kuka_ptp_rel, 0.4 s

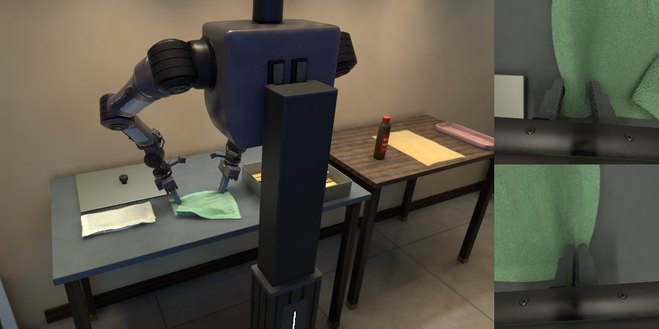R joints 55 18 -100 55 -41 1 36, 486 -54 838, 1 34 -94, 100 -5 0, 4. L joints 56 24 -100 52 -44 8 24, 494 132 837, -3 -34 -94, -100 5 1, 31. Torso joints 945. Base. Camera -764 449 1630, 80 -40 -45, -43 -90 2

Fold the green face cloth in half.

R: GRIP(0.0)
L: PTP_REL {A1 0.05, A2 0.25, A3 0.01, A4 0.73, A5 0.16, A6 -0.75, A7 0.04}
L: GRIP(9.9)
